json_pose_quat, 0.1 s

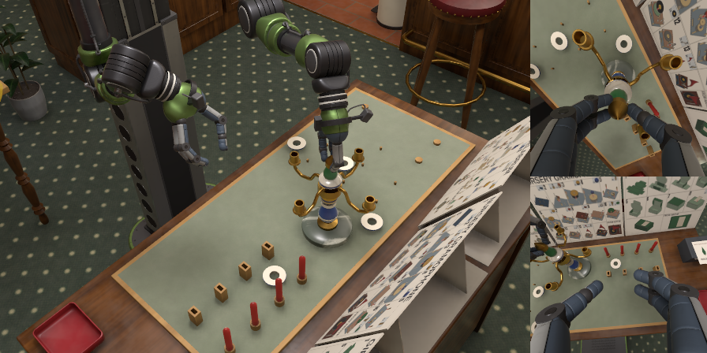R 523 -250 358, 57 0 -82, 0 -100 -1, 42, tips 0 -30 145, 12 29 147, -12 29 147. L 663 -25 260, 0 0 -100, 81 -58 0, 19, tips 0 19 145, 12 -16 146, -12 -17 145. Base. Camera 1182 -725 1112, -50 48 -72, 72 70 -4
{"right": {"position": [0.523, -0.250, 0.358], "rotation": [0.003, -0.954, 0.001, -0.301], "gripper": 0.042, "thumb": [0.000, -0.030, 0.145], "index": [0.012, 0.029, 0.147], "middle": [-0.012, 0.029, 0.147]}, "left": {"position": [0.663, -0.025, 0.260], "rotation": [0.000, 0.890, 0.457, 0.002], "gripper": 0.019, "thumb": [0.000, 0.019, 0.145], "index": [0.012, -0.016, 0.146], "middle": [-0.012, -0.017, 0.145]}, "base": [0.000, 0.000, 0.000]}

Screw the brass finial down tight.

{"right": {"rotation": [0.002, -0.954, 0.001, -0.301], "index": [0.012, 0.028, 0.146], "middle": [-0.012, 0.029, 0.146]}, "left": {"position": [0.661, -0.025, 0.259], "rotation": [0.000, 0.976, 0.219, 0.001], "gripper": 0.004, "thumb": [0.000, 0.008, 0.140], "index": [0.012, -0.007, 0.143], "middle": [-0.012, -0.009, 0.143]}}
